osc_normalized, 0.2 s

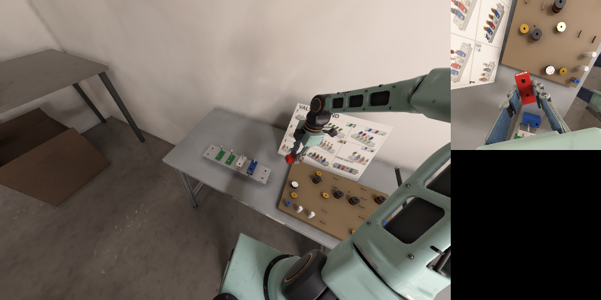R 516 38 133, 0 0 -100, -87 -49 0, 31. Base. Head 24 50. Camera -9 166 694, 59 26 -77, 40 -92 0

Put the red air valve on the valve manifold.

[-0.021, 0.131, -0.002, 0.011, 0.006, -0.230, 0.69, 0.000, 0.000, 0.000, 0.000, 0.000]
